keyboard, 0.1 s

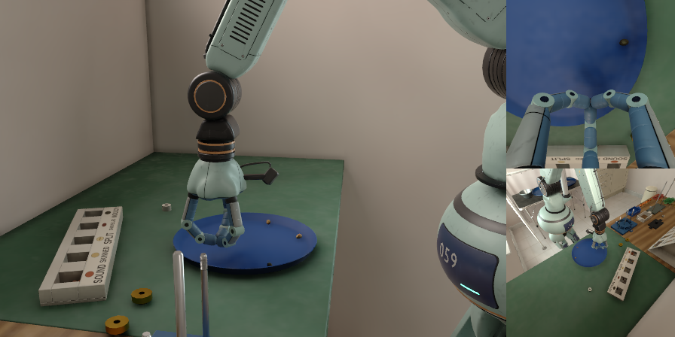R -61 330 764, -1 100 0, -34 0 -94, 3, tips 0 -10 132, 8 5 132, -8 4 132. Base. Camera 363, 0 25 97, 100 0 0

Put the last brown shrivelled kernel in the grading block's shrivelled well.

> a1 r1 w1 x3
